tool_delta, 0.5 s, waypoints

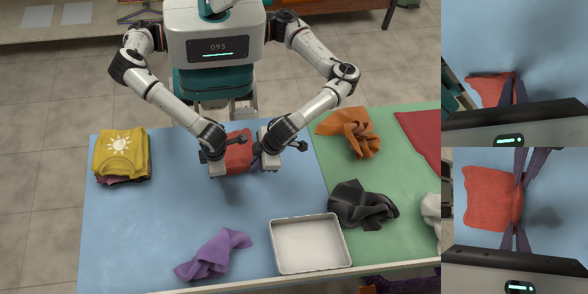R -20 1095 721, 3 97 23, 15 22 -96, 9. L 95 1096 739, -26 95 19, 8 22 -97, 8. Base. Camera 1115, -1 80 60, 100 1 0

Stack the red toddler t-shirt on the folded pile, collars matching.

R502485464495498502496 L491486465495500502496
